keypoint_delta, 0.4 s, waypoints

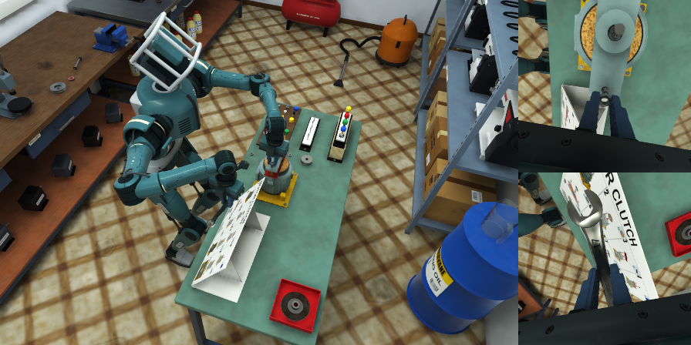R -68 1050 762, 0 100 0, 86 0 -50, 17. L 103 1130 1033, 0 100 1, 92 1 -40, 16. Base. Camera 2150, 3 76 65, 100 -4 0

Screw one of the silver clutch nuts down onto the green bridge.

R500499499515500493485501511 L502511502485501507514501494 B500500500
